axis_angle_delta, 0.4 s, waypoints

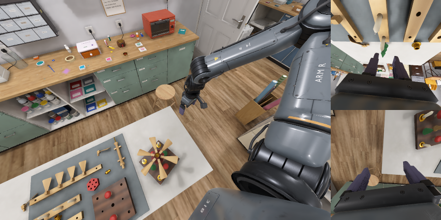R 371 -385 297, 0 0 -100, 0 100 0, 94. L 522 624 123, 29 51 -81, -87 50 0, 40. Base. Camera 209 -47 861, 37 -35 -86, -69 -72 0

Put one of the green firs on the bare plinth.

right position: 0.0 0.0 0.0
left position: 2.0 2.3 -0.3; rotation: 0.77 -0.61 -0.16 1.2
base: 0.0 0.0 0.0
